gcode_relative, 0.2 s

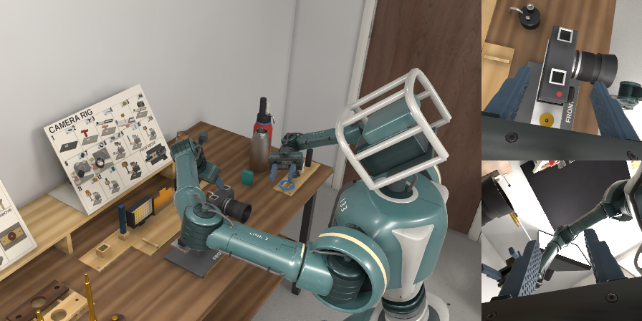R 433 -244 204, -32 95 -5, -93 -30 21, 47. L 562 -27 253, 2 -61 -80, -100 -2 -1, 66. Base. Camera -154 1004 1120, 43 -73 -53, -84 -54 5

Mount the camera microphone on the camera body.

T1 G91 G1 X10.6 Y-20.8 Z-3.4 A-11.2 B-14.8 C6.1 S47.5
